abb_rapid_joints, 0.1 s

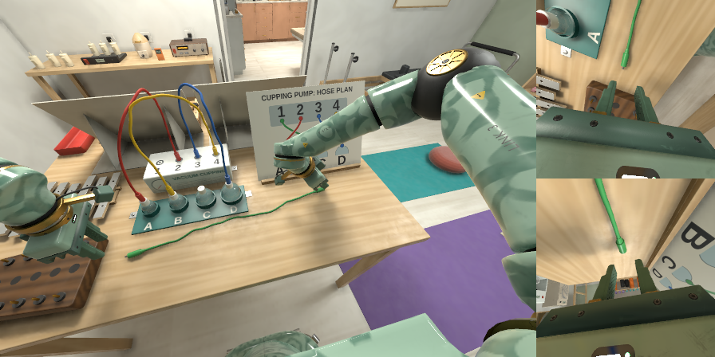R joints 116 21 -136 96 -131 100 -56, 531 -277 58, 11 -64 -76, 98 18 0, 32. L joints 101 70 -97 124 -129 102 -58, 424 319 111, 2 3 -100, -99 -16 -3, 32. Torso joints 240. Base. Camera 186 -17 512, 65 -15 -75, -22 -97 0
T_ROB_R: MoveAbsJ [115.5,20.5,-136.4,96.1,-131.2,100.4,-56.1], vmax, fine, tool0;
T_ROB_R: g_MoveTo 32.4;
T_ROB_L: MoveAbsJ [101.3,70.4,-96.7,124.3,-128.6,102.4,-58.0], vmax, fine, tool0;
T_ROB_L: g_MoveTo 31.6;
Set_torso [239.8];
Set_base [0.0,0.0,0.0];

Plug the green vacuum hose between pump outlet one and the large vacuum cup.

T_ROB_R: MoveAbsJ [115.5,20.6,-136.4,96.2,-131.2,100.4,-56.1], vmax, fine, tool0;
T_ROB_L: MoveAbsJ [105.7,65.5,-102.7,128.0,-136.2,112.4,-54.9], vmax, fine, tool0;
